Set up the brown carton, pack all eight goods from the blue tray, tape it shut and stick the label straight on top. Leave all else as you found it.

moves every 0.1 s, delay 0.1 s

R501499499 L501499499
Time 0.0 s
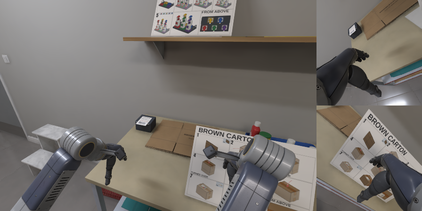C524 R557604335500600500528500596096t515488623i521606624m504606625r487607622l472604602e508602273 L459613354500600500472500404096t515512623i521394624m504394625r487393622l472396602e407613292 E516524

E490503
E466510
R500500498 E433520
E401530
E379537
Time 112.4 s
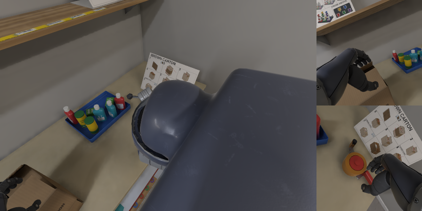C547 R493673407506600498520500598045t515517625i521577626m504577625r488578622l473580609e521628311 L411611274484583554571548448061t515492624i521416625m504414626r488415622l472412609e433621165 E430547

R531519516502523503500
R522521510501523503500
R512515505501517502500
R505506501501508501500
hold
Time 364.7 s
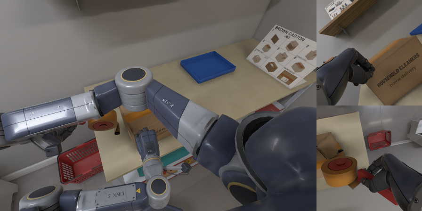C550 R424610324526537589465590473013t523531624i519562626m504555624r488550620l473554608e486565319 L490638324485577563518564426000t513457622i523450626m504449625r488449622l472447610e425616259 E471551

Ri500472488m501490496r501498499
R501498498
Li499500500
Ri498476489m500491496r500496498
hold
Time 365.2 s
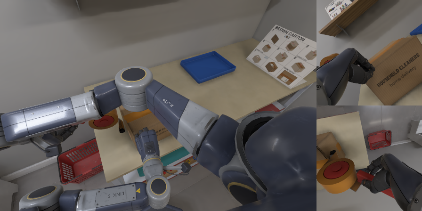C550 R425610324526536590466590473015t519527624i523559626m505556625r488552621l473554608e486565319 L491638324485577563518564426000t513457622i523450626m504449625r488449622l472447610e426616259 E471551

R500500498501498497500
R500503496501493493500t491537483i504474489m501490495
R500506494502490491500 Lt501498500
R499507494502489491500
R500508495501491492500i500476490
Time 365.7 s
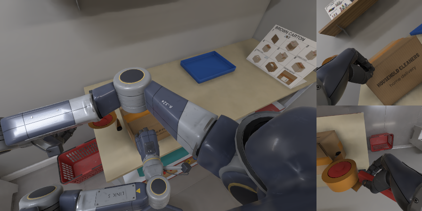C550 R424611323521534592475593472015t516527624i519559626m504556625r487551620l473554608e485566317 L491638324485577563518564426000t513457622i522449626m504449625r488449622l472447610e426616259 E471551

R503510498501495495500
R505509501i499479491m501491496
R507504503502500497500e503499502
R509497503504500495500i495482492e501494501
R510491504505500492500t496540482i492484493m500493497
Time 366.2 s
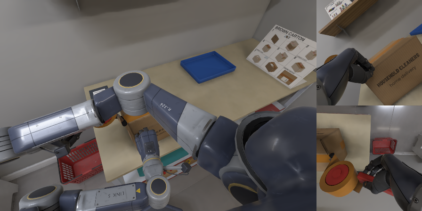C550 R425616323515531594485594471016t513525625i528557626m504555624r487553621l473554608e485568317 L491638324485577563518564426000t514457622i522449626m504449625r488449622l472447610e426616259 E471551

R510494504505501491500i494481492
R506505502i498477490m501491497
R504517501502500497500
R504522502
R505520502t497539483m500492496
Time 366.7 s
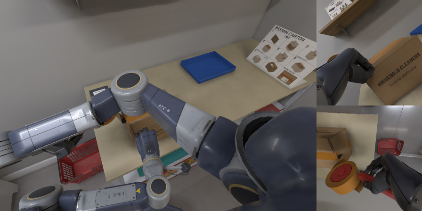C550 R427617325517526595493597475017t513525624i523559626m505556625r487552620l473554608e484568316 L491638324485577563518564426000t514457622i522449626m504449625r488449622l472447610e426616260 E471551

R505512502
R505506502t501540484i496480491r502493497
hold
Rt503539484
hold
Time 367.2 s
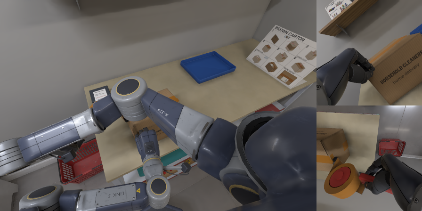C550 R428623325517524595494597476017t508526624i517558625m505557625r488555621l473554608e484571315 L491638324485577563518564426000t514457622i522449626m504449625r488449622l472447610e426616260 E471551

Rt506539484i503479491r501492496
R502500500
R499500499t507539484i500480491
R497500497t507540484i494482492m500492497r500493497
R496499495
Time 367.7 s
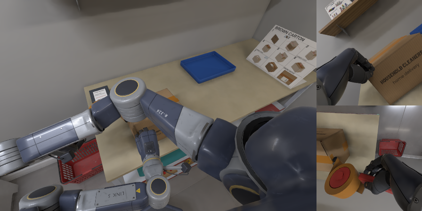C550 R427624324517525595494597476017t509525624i523557626m505557625r488555621l473554608e483571314 L491638324485577563518564426000t514457622i522449626m504449625r488449622l472447610e426616259 E471551

R496498495501501501500t508539484i498479491
R498495497501504504500t504538484i500474489m500490496r501496498
R501493498501505506500
R503492499501506506500t499537484i503471488r500499500
R503492499501506505500i497473488
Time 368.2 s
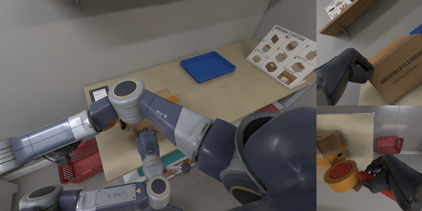C550 R425622323521526594486596477016t517528625i524562627m504557625r488551619l473554608e482571313 L491638324485577563518564426000t514457622i522449626m504449625r488449622l472447610e426616260 E471551

R503493499501506505500
R503493500501506505500
R502493500501506505500
R502493499501505506500t497536484i500472488
R503493498501505506500
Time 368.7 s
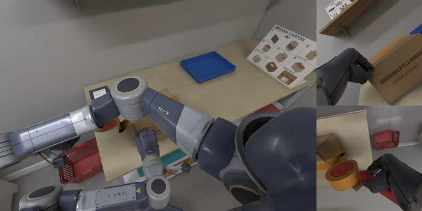C550 R426619323528528592474594479016t517528624i519562627m503556625r488550619l473554608e484570315 L491638324485577563518564426000t514457622i522449626m504449625r488449622l472447610e425616259 E471551

R503494499501505504500e503496503
Re500497500
R501498499
hold
hold
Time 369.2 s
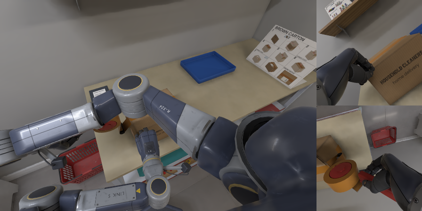C550 R427618323532530590466592481016t517528625i522562627m503557625r487551620l473554608e484569316 L490638324485577563518564426000t514457622i522449626m504449625r488449622l472447610e425616259 E471551

hold
hold
hold
R502499499
R503499499t496536484i497472487m501490495r501497499
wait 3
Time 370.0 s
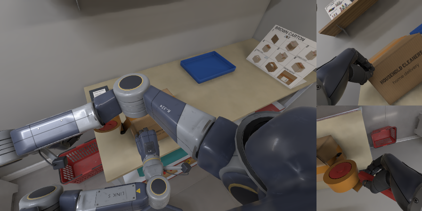C550 R427618323532530590466592481016t516527624i522561627m504556625r488551620l473554608e485569317 L491638324485577563518564426000t514457622i522449626m504449625r488449622l472447610e425616259 E471551

R503497502499498497500
R505495504497496496500
R506493505496495495500
R507494505497495495500
R507494505497495495500
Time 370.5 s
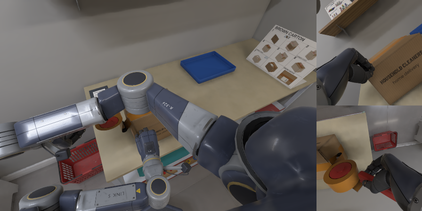C550 R429617325528533590472593475016t516527625i522561627m504556625r488551620l473554608e487569319 L491638324485577563518564426000t514457622i522449626m504449625r488449622l472447610e426616259 E471551

R507493505497495495500
R509491505 Li500502499
R511490505500500498500
R509492503502500496500
R506496502504500494500
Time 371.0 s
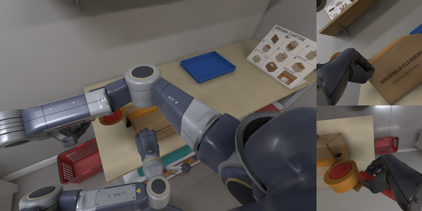C550 R433613329525536590479593469017t516527625i522561627m504556625r488551620l473554608e491567323 L490638324485577563518564426000t513457623i522451625m504449625r488449622l472447610e425616259 E471551

R503498500504500493500 Li500499500
R502499500504501493500e494495494
R502500500504500494500 Lt501498499
R502499500504500494500t494537484i498473489
hold
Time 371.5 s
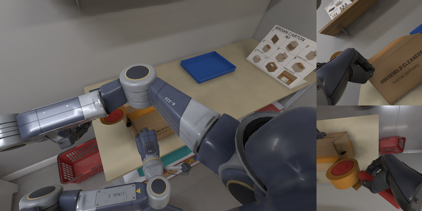C550 R434612329527529592487596474017t518527625i521562627m504556625r488549619l473554608e489565321 L491638324485577563518564426000t513458623i522451625m504449625r488449622l472447610e426616260 E471551

R503498500503500497500 Lt501498499
Rt492537483i497473488
hold
R504500501 Lt500499500i501498501
R504505501
R504512501502501496500t491537483
